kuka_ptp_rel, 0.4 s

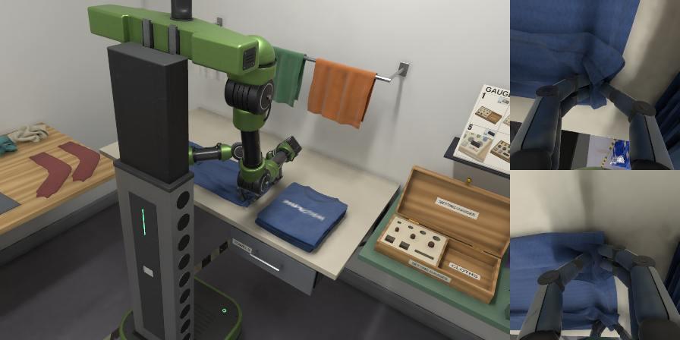R joints -3 8 85 43 -86 99, 521 -112 820, 0 7 -100, -10 -99 -7, 8, tips 0 -12 146, 12 13 145, -12 13 146. L joints -48 -3 99 24 -68 137, 324 -108 820, 0 6 -100, 4 -100 -6, 12, tips 0 15 145, 12 -13 146, -12 -14 146. Torso joints 681. Base. Camera -881 -798 1854, 74 41 -53, 53 -85 8

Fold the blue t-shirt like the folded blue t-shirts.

R: PTP_REL {A1 -0.30, A2 0.02, A3 0.00, A4 -0.03, A5 0.20, A6 0.23}
R: GRIP(0.0)
R: SET_thumb({thumb_x 0.0, thumb_y 5.9, thumb_z 0.4})
R: SET_index({index_x 0.0, index_y -4.4, index_z 1.1})
R: SET_middle({middle_x 0.0, middle_y -4.9, middle_z -0.1})
L: PTP_REL {A1 0.26, A2 -0.28, A3 0.27, A4 0.12, A5 -0.09, A6 -0.26}
L: GRIP(4.9)
L: SET_thumb({thumb_x 0.0, thumb_y 1.1, thumb_z -0.1})
L: SET_index({index_x 0.0, index_y 4.6, index_z 0.3})
L: SET_middle({middle_x 0.0, middle_y 4.8, middle_z 0.0})
